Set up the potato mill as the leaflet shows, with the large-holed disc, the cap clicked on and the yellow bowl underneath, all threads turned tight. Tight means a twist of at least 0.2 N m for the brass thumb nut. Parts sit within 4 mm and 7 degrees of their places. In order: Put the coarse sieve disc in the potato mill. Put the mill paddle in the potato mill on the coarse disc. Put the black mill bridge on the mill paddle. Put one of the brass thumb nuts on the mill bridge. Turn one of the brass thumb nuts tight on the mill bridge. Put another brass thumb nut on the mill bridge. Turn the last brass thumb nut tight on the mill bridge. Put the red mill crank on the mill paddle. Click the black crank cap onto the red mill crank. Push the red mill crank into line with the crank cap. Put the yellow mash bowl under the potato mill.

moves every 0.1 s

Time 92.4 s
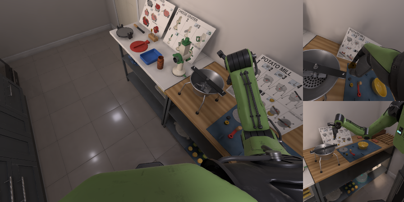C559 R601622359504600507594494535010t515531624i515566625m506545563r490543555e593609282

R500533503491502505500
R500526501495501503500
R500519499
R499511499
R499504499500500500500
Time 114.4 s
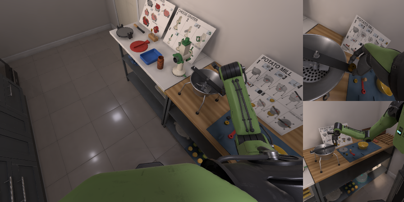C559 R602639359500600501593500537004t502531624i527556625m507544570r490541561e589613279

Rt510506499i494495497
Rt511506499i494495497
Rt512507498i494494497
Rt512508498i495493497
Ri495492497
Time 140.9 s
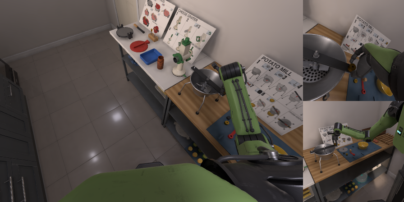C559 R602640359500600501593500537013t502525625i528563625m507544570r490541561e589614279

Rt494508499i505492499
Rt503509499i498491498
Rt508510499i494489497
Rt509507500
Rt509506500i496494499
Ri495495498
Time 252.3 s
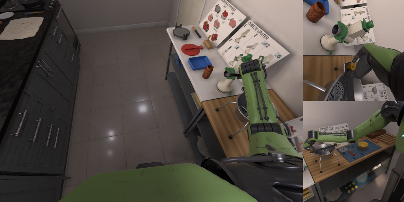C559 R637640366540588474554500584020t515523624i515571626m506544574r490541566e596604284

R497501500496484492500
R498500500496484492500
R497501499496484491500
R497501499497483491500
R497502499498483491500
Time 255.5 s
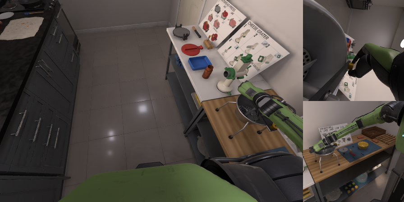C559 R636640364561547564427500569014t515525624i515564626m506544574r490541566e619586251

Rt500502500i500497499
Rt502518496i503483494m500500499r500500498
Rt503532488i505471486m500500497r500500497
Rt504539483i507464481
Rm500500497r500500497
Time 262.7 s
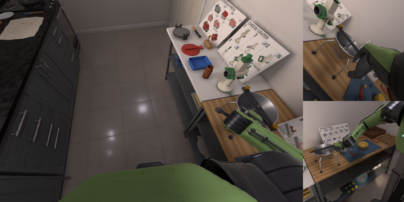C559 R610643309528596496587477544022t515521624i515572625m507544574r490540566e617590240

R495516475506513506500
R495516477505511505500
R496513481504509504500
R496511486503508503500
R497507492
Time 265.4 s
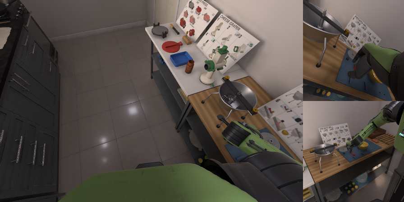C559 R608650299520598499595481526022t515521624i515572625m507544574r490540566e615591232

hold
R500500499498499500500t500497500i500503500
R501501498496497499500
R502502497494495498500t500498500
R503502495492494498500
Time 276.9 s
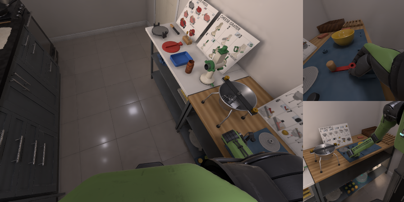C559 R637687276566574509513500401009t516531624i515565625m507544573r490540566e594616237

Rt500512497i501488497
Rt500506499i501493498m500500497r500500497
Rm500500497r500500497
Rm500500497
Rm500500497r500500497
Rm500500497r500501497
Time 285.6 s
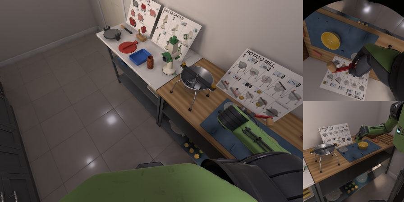C559 R609627315591512540486599501009t516531624i515565625m507544565r490537562e609601241

R497496509514512507500
R497496509514512507500
R497496509513511507500
R497496509513511507500
R496496509513511507500
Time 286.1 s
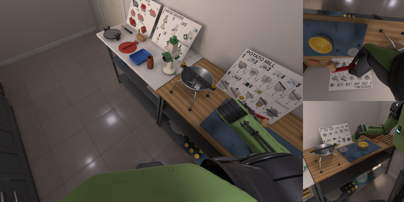C559 R608625318596516525478594526009t516531624i515565625m507544565r490537562e607605246

R496496510514511507500
R496497510514511508500
R496497510514511508500
R496496510513511508500
R495496510513511508500
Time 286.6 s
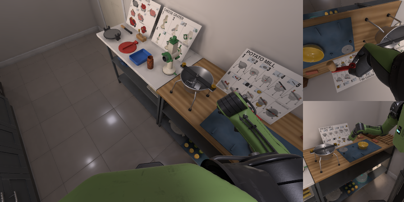C559 R606624323596526508474579556009t516531624i515565625m507544565r490537562e605607251

R495497510514511508500
R495497510514511508500
R495496511513510508500
R494496512513510509500
R494497512513511509500
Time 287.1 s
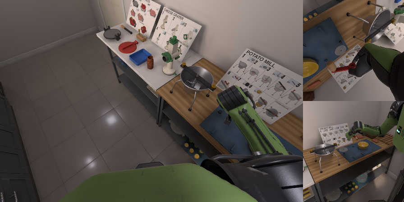C559 R604623328592538499476561575009t516531624i515565625m507544565r490537562e602609255

R494497512513511509500
R493497512512511509500
R493497513513510510500
R493497513513510510500
R493497512513510510500
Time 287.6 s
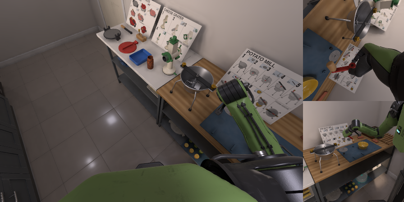C559 R600622335582556492485536592009t516531624i515565625m507544565r490537562e599611260

R493497512513510510500
R493497512513510510500
R494498512513510510500
R494498512513510510500
R493498512513509511500
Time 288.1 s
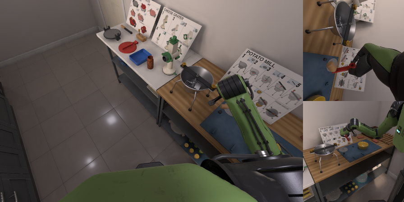C559 R596621341569572493498511599009t516531624i515565625m507544565r490537562e597612264

R493498512513509511500
R493498514512509511500
R492498515512509512500
R491499516512509512500
R492499516512509512500
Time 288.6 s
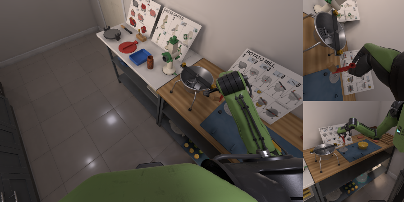C559 R591621349551586500515491598009t516531624i515565625m507544565r490537562e595613267

R492499516511509513500
R491499516512508513500
R492500515512508513500
R493500513512508513500
R494501511512508513500
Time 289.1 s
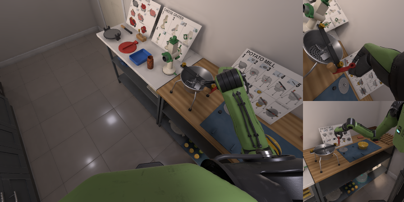C559 R586621357531594513534476591009t516531624i515565625m507544565r490537562e592615269

R495501511512508513500
R495502511511508513500
R494502512511508513500
R494502513511507514500
R494503513511507514500
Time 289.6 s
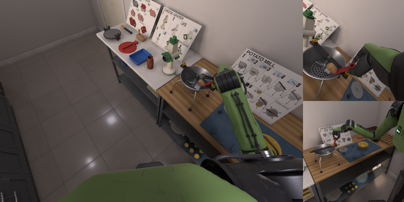C559 R583622363513595527551470581009t516531624i515565625m507544565r490537562e591616268

R494503514511507515500
R494504513510507514500
R496502508506504509500
hold
hold
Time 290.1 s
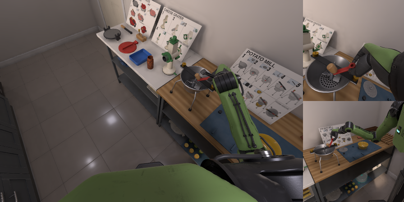C559 R580624369497591541565471570009t516531624i515565625m507544565r490537562e589617268

R500500500500500500500
R500500501501501501500
R497502507504503506500
R495504512507505512500
R493505516509506515500
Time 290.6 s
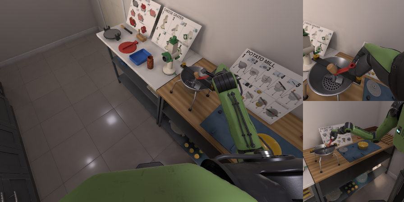C559 R579624371493590544568473568009t516531624i515565625m507544565r490537562e588618268

R493506516509506516500
R492507517509506516500
R492507517509506516500
R493507518509505516500
R493508518508505516500
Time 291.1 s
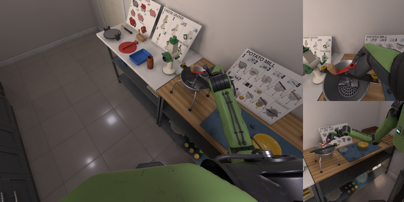C559 R574628382472575560582486555009t516531624i515565625m507544565r490537562e583621270

R493507516507504514500
R494506513506503512500
R496506509504502509500
R498506506503502506500
hold
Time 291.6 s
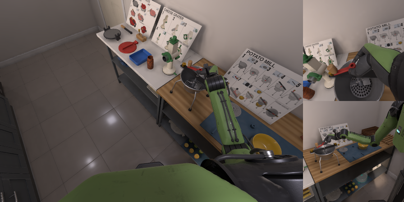C559 R571631388463563568587498550009t516531624i515565625m507544565r490537562e578622272

R500501501
R500500500
hold
R500500500500500500500
R500502499500500501500
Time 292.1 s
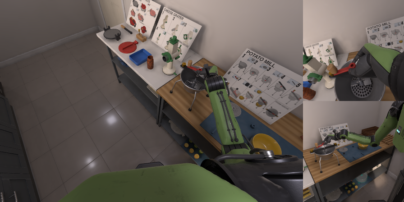C559 R571631389462562569587498549009t516531624i515565625m507544565r490537562e578622272

R500505499
R500506499500500502500
R500506499
R500506499
R500506500
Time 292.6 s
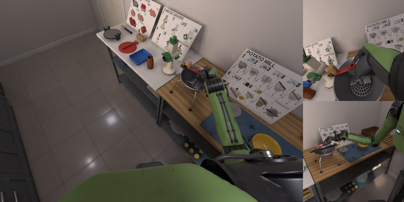C559 R571634388461561569587500549009t516531624i515565625m507544565r490537562e578623271

R500505500
R500505500
R500506500
R500506500500499500500
R500506500
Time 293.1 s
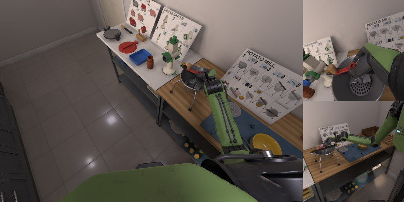C559 R571637388461561569587500550009t516531624i515565625m507544565r490537562e577623271

R500506499
R500505499
R500504500
R500503500
R500503500
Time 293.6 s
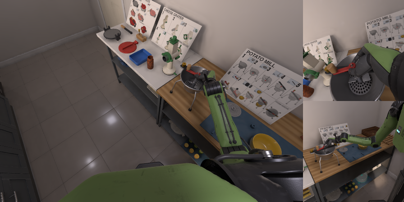C559 R571639388460561568586500550009t516531624i515565625m507544565r490537562e577624270

hold
hold
hold
Rt500503499i500497499r500499501
Rt500499500i500499500r500500501
Rt500499500i500502500r500501500
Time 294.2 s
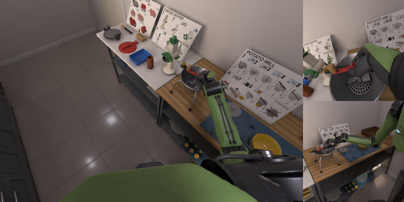C559 R572640388460561568586500550010t516530624i515565625m507544565r490537563e577624270

Rt500498500i500503500r500501499
Rt500497500i500504500
Rt500491500i500508500m500500502r500500501
Rt500491500m500499506r500501503
Rm499500506r500502503
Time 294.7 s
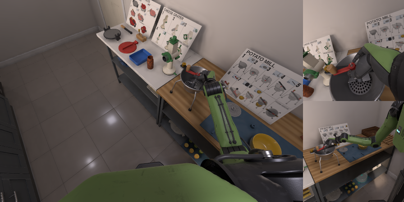C559 R571640388460561568586500550022t516522624i515573625m507543567r490538563e577624270

Rt499497500m499500506r500502503
Ri500501500
Rm500500503
hold
R499495500
R499488500
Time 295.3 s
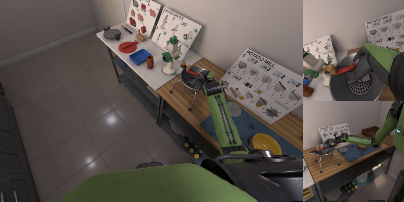C559 R571639388460561568586500550026t515519624i515575625m506543574r490540566e577624270

R500482499500501499500
R501478498500502500500
R505478496500503500500
R509481492500503499500
R510487491500503499500
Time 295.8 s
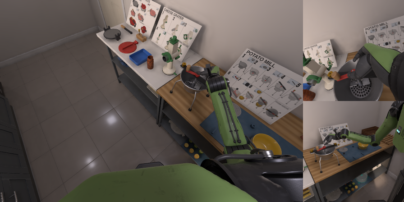C559 R573630387463561570588499547026t515519624i515575625m506543574r490540566e581621271

hold
hold
R499500500
hold
R501497499499500499500t500502500i500498500
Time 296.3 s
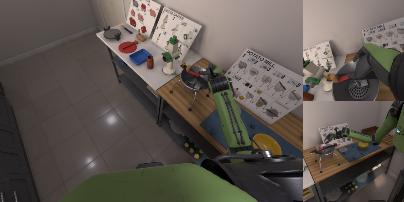C559 R575628385465562571589499545026t515519624i515575625m506543574r490540566e583621270

R502493499497501498500t501507499i501494499m500500498r500500498
R505490496495503497500t500502500i500498500m500501500r500501500
R510489491493505496500t500498500i500501500m500500501r500500501
R519489483491506494500i499503501r500500501
R528491476491508493500
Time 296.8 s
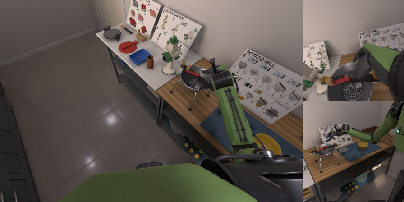C559 R579624382472569567591498541023t515521624i515573625m506544574r490540566e586618271

R535494470493509492500
R539497467495509492500
R539500467495508491500
R538504467493507489500
R535511470490505489500
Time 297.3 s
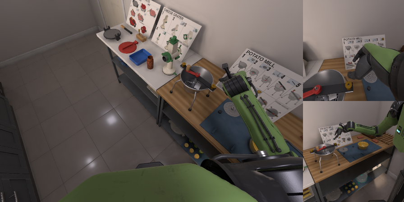C559 R600623365495580560595486527025t515519624i515575626m506543575r490540566e604606261

R532519474487505490500
R526525479485504492500
R520528485484504495500
R516533489483503497500
R513538492482502499500
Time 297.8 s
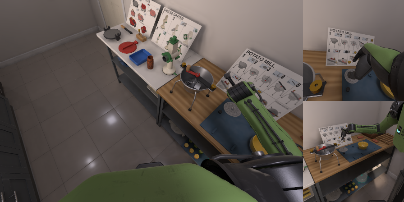C559 R613635354509591540595480525025t515519624i515575626m506543575r490540566e606605258

R510543494483500500500
R507548497484498502500
R505549498486496503500
R502547500488495503500
R501541501490495503500
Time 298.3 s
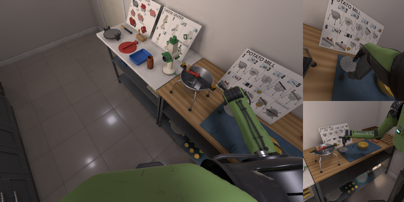C559 R617659351506599513594491532025t515519624i515575626m506543575r490540566e596614262

R501534501492496503500
R500527501494497502500
R500520501495498502500
R500513500
hold
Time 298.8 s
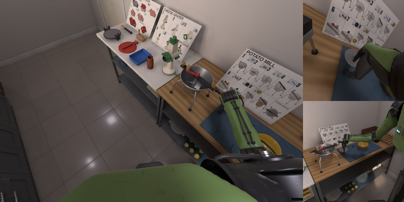C559 R617675351500600500592500538025t515519624i515575626m506543575r490540566e590617267

R500501499500500500500
hold
hold
R500505500500498500500
R500511500500495500500
R500517500500493500500
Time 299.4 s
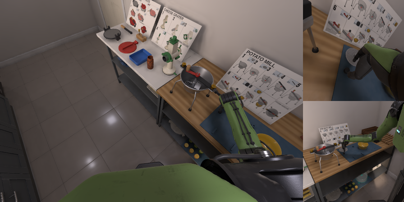C559 R617677351500600500591500541025t515519624i515575626m506543575r490540566e590617267

R500519499500492500500
R500519499500492500500
R500517500500493500500
R500512500500495500500
R499507500501497500500
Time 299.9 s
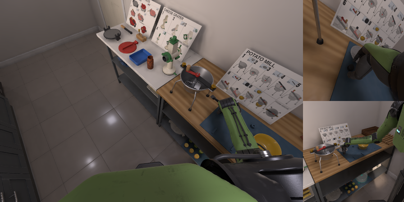C559 R617686351500600499585500552025t515519624i515575626m506543575r490540566e588619266

R499503500
R500501500
hold
hold
Rt500504501i500495500
Rt500505501i500494500
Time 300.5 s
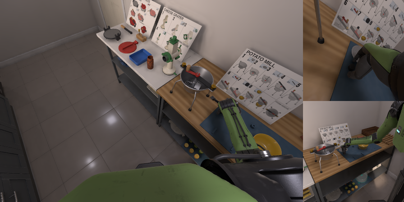C559 R617687351500600500585500553023t515521625i515573626m506543575r490540566e588619266

Rt500505500i500494500
Rt500506500i500494500
Rt500506500i500494500
Ri500494500
Rt500505500i501493500
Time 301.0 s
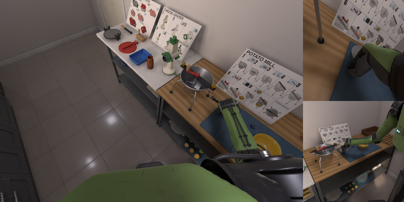C559 R617687351500600500585500553010t515528625i515564626m506543575r490540566e588619266

Rt500505500i501493500
Rt500505498i501494498
Rt501516495i502485494m500500497r500500498
Rt502526490i504476489r500500497
Rt503529489i505474488m500500497r500500497
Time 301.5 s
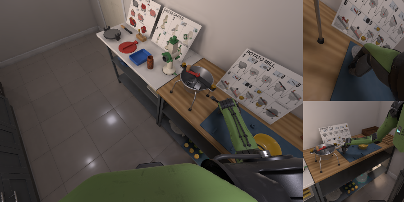C559 R617687351500600500585500553006t515531624i517560625m506544572r490540564e588619266

Rm500500497r500500497
Ri504474488m500500497r500500497
Rm500500497r500500497
Rm500500497r500500497
hold
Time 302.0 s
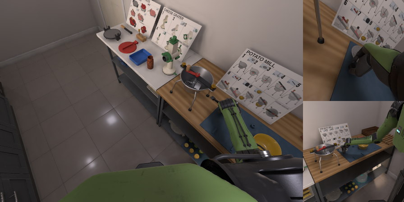C559 R617687351500600500585500553006t513532624i518560625m506544568r490540560e588619266

R500499500t506527489m500500497r500501497
R500494500500502500500
R500488500500505500500t508527489m500500497
R499483500500505499500r500501499
R499480500500504499500
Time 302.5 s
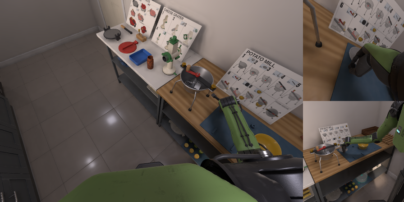C559 R617681351500600501587499549005t514532624i518561625m506544564r490542556e589618266

R499475500500501497500t507526489i502473488m500501499r500501499
R499468500500499496500
R497460501500498495500
R494454504499498495500
R491449508499497495500
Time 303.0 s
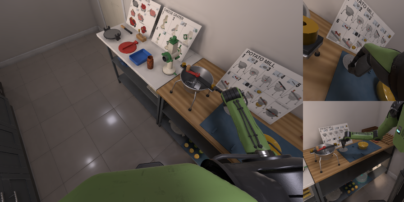C559 R616662352508600501586492550006t519532624i516561625m506545563r490543556e594615264

R487448511499496495500
R482450515498495497500
R477453520498493499500t501526490r500501500
R472458525498491501500
R468463528498489502500
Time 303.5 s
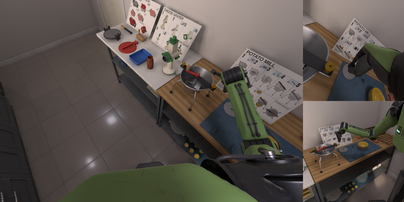C559 R605637362512599499579491560006t519532624i516561625m506545563r490543556e592613274

R464470531498488504500
R462477533499487505500
R460482535500486505500
R460485535500486505500
R460488534500487505500
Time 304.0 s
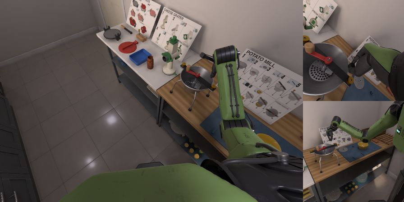C559 R585627379503600499563498578006t518532624i516561625m506545563r490543556e578612292

R463492532501487504500
R468498527501488503500t500526490
R475504521501490502500
R484510513501492501500
R492513506500495500500
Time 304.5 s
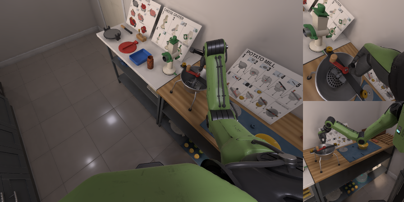C559 R572628390500600500548500588006t516532624i516561625m506545563r490543556e566611301

R498509501
hold
R500500500501500500500
hold
hold
R500500500
